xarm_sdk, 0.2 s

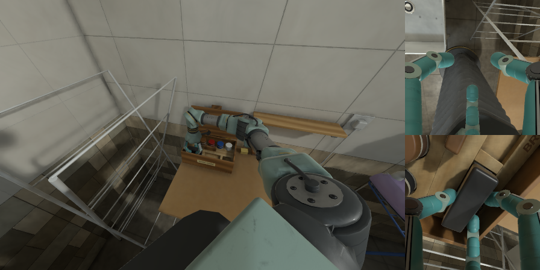R 553 -348 99, -4 3 -100, -61 79 5, 37, tips 0 -31 147, 21 13 145, -20 13 145. L 332 299 515, 26 0 -97, 91 -34 24, 55, tips 0 35 147, 30 -18 147, -31 -18 147. Base. Head -38 42. Camera 92 -51 719, 58 -46 -67, -61 -79 0
right.set_servo_cartesian([552.6, -347.6, 98.7, 177.2, -0.7, -142.3])
right.set_gripper_position(222)
right.move_thumb(0.0, -31.3, 146.9)
right.move_index(20.7, 13.0, 145.3)
right.move_middle(-20.2, 12.7, 145.5)
left.set_servo_cartesian([331.6, 299.3, 515.3, 165.9, -5.0, 70.6])
left.set_gripper_position(327)
left.move_thumb(0.0, 35.2, 146.7)
left.move_index(30.2, -18.1, 146.5)
left.move_middle(-30.7, -17.9, 146.7)
base.move(0.0, 0.0, 0.0)
head.move(-37.9, 42.1)

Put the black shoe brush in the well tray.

right.set_servo_cartesian([552.6, -347.8, 98.0, 177.2, -0.7, -142.3])
right.set_gripper_position(206)
right.move_thumb(0.0, -30.4, 146.4)
right.move_index(21.2, 12.0, 145.3)
right.move_middle(-20.6, 11.8, 145.5)
left.set_servo_cartesian([331.4, 299.4, 515.3, 165.9, -5.0, 70.6])
left.set_gripper_position(329)
left.move_thumb(0.0, 35.3, 146.7)
left.move_index(30.0, -18.1, 146.5)
left.move_middle(-31.0, -18.1, 146.6)
